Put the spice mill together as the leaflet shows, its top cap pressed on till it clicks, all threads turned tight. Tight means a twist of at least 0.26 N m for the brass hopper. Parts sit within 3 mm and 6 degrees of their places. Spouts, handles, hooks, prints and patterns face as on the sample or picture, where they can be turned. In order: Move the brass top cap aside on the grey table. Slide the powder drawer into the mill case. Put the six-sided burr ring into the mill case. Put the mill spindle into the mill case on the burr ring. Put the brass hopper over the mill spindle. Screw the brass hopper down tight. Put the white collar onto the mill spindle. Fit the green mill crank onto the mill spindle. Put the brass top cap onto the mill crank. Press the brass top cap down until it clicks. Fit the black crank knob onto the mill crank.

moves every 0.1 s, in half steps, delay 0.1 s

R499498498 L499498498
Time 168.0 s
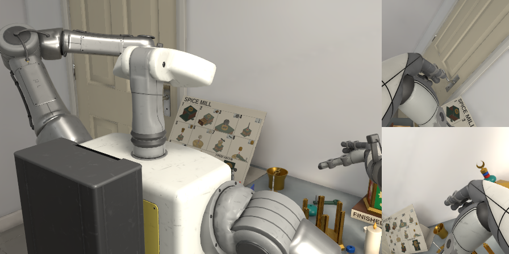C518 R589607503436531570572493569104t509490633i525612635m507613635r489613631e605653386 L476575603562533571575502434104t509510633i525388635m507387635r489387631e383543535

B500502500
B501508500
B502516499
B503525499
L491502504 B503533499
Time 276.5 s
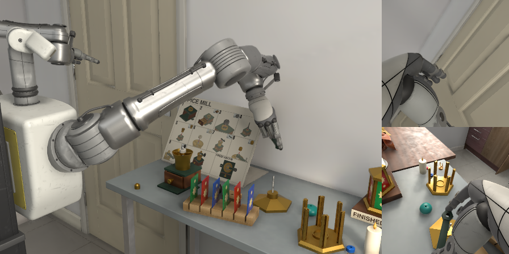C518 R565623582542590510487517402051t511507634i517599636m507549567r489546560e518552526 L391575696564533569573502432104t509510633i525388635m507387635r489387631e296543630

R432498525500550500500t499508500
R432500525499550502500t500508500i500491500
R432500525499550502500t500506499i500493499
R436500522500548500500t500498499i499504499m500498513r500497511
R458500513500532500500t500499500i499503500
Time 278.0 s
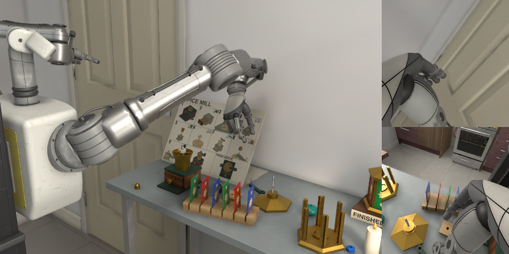C518 R545623589542590488441517421025t514521634i516578636m507547580r489543571e515557539 L391575695564533569573502431104t509510633i525388635m507387635r489387631e296543630

Rt501504500
Rt501504500i500495500
Rt501504500i500494500
Rt501504500i500494500
Rt500504500i500494500
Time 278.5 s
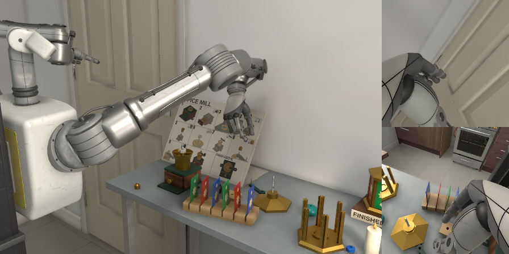C518 R545623589542590488441517421015t515526634i516569636m507547580r489543571e515557539 L391575695564533569573502431104t509510633i525388635m507387635r489387631e296543630

Rt501504500i501494500
Rt501504500i501494500
Rt501504500i501494500
Rt500504500i500494500
Rt501504500i501494500
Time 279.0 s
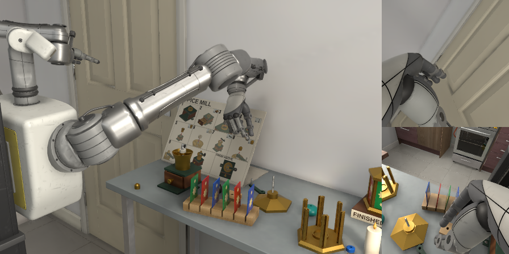C518 R545623589542590488441517421006t515532634i518561636m507547580r489543571e515557539 L391575695564533569573502431104t509510633i525388635m507387635r489387631e296543630

Rt501504500i501494499
Rt501504500
Rt501504500
Rt500501501i499503501
Rt498490503i498517504
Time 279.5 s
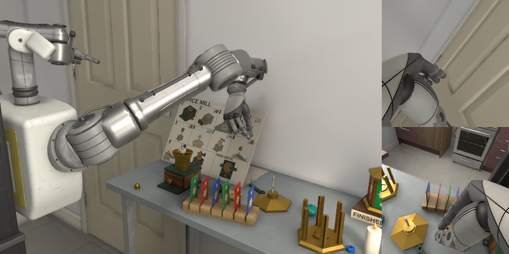C518 R545623589542590488441517421000t516538634i518555635m507547580r489543571e515557539 L391575695564533569573502431104t509510633i525388635m507387635r489387631e296543630

Rt495472503i497535504
Rt494464500i499545499
Rt495465496i500539495
Rt497477496
Ri500510498
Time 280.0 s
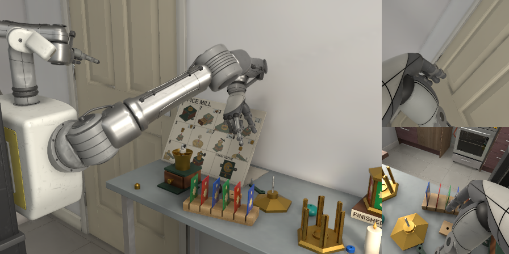C518 R545623589542590488441517421067t509494634i516609635m507547580r489543571e515557539 L391575695564533569573502431104t509510633i525388635m507387635r489387631e296543630

hold
Ri500501500
hold
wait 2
R502504496499488502500t500503500i500494501
R502510496498476504500t501507500i500491501
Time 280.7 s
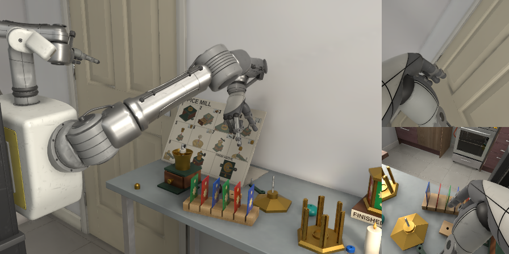C518 R545623589541590488442516420073t509490633i516612634m507547580r489543571e515557539 L391575695564533569573502431104t509510633i525388635m507387635r489387631e296543630

R504514495499464506500t501509501i500489501
R507516495498454508500t502510500i500490500
R507520495496450509500t502510500i500490498
R506520496496448509500t502511497i500490495
R508520497497448510500t502510493i500490491
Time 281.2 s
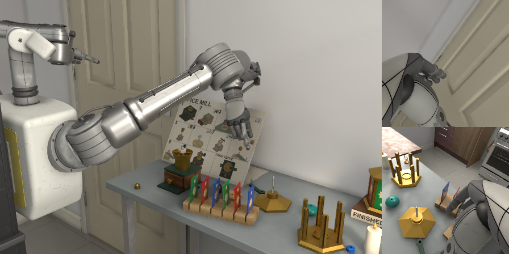C518 R547629589536593503481510402046t512507633i516592633m507547580r489543571e516556535 L391575695564533569573502431104t509510633i525388635m507387635r489387631e296543630

R509520495498448508500t502510490i500490490
R509520495498448508500t502510491i500490493
R509520495496448509500t502510495i501490497
R508520497496450509500t502509498e505496480
R508520497498450508500i501495501e507496477
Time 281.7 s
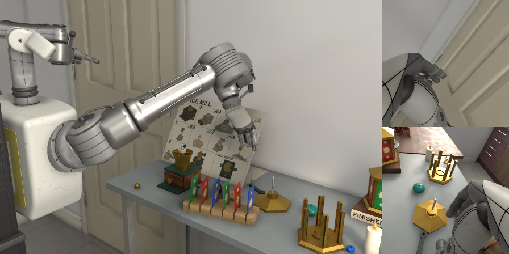C518 R549634589525596514524508403024t515522622i517577623m507547580r489543571e518555530 L391575695564533569573502431104t509510633i525388635m507387635r489387631e296543630

R508520497498448508500t501504500i501496500e509498473
R509520495496448507500t500503500i500497500
R510520498495448506500t499497500i500497499
R510520498494450504500t499500500i500495499m500500498r500500498
R507520499493450501500t501503500i500500501m499500500r499500500
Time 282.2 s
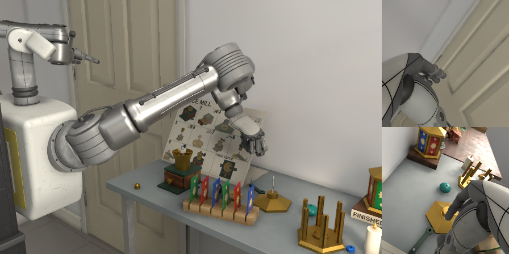C518 R551641589509598518570507429017t515525622i518571623m507547580r489543571e521554521 L391575695564533569573502431104t509510633i525388635m507387635r489387631e296543630

R507520499492448498500t500504500i500499500r500501500
R506520501492448498500t500501500i500502500m500500501r500500501
R507520499492450498500t500501500
R507520499492448498500
R507522499492448498500
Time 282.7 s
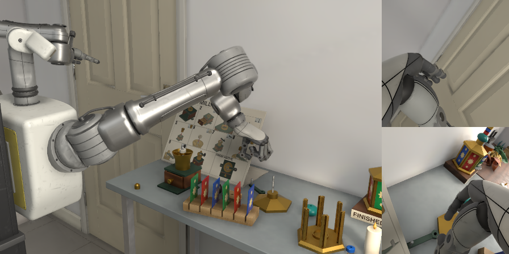C518 R553647589502599512595501470014t516529622i518572623m507547580r489543571e523556515 L391575695564533569573502431104t509510633i525388635m507387635r489387631e296543630

R506520501492450498500e506506483
R506520501492450498500e506506483
R506520501492448498500e508510479
R506522501492448498500e509514478
R507524499492450498500e510518480
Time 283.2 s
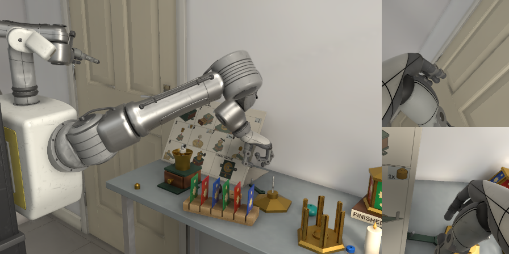C518 R555654590500600503598499518014t516529622i518572623m507547580r489543571e525558509 L391575695564533569573502431104t509510633i525388635m507387635r489387631e296543630

R507530499494454499500e510520485
R503540499497470501500
R501546498
R499530497
R498510499
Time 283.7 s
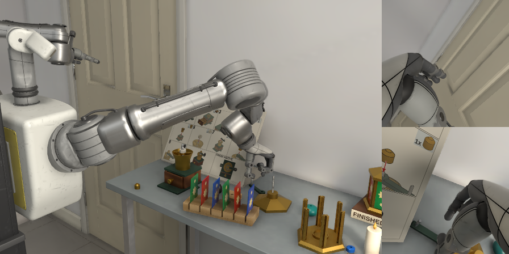C518 R556664590500600500592501540014t516529622i518572623m507547580r489543571e527563508 L391575695564533569573502431104t509510633i525388635m507387635r489387631e296543630

hold
hold
R499518497
R501540498
R501548498
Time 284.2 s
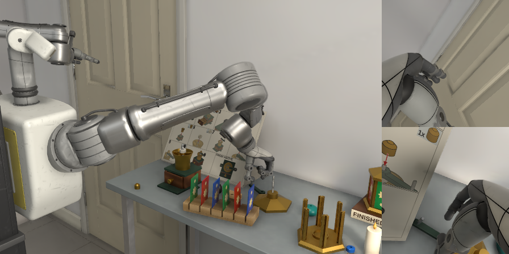C518 R556666590500600500592500540014t516529622i518572623m507547580r489543571e527564509 L391575695564533569573502431104t509510633i525388635m507387635r489387631e296543630

R498542499
R498530499501498498500
R498518499
R499508497
hold
